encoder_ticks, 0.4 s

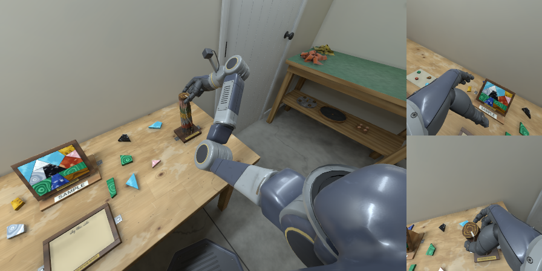R joints -10 64 42 72 12 -102 9, 637 -151 1036, -4 77 -63, 99 -6 -14, 32, tips 15 14 124, 15 79 125, 6 43 67, -10 41 59, -22 40 54. L joints 98 45 -32 130 62 -97 65, 361 422 1086, 66 -38 -64, -50 -87 0, 96, tips 15 12 123, 21 -106 124, 4 -106 125, -13 -107 122, -28 -104 102. Torso joints 536. Base. Head -21 48. Camera 107 -27 1396, 62 -24 -74, -36 -93 0
1933,2771,2525,2870,2182,888,2147,32,15,14,124,15,79,125,6,43,67,-10,41,59,-22,40,54,3162,2555,1688,3528,2754,941,2791,96,15,12,123,21,-106,124,4,-106,125,-13,-107,122,-28,-104,102,536,0,0,2048,1807,2593

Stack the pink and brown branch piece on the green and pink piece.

1950,2780,2524,2861,2184,880,2141,38,15,10,124,15,84,125,6,44,74,-10,40,65,-22,40,57,3162,2555,1688,3529,2754,941,2791,96,15,12,123,21,-106,124,4,-106,125,-13,-107,122,-28,-104,102,536,0,0,2048,1807,2593
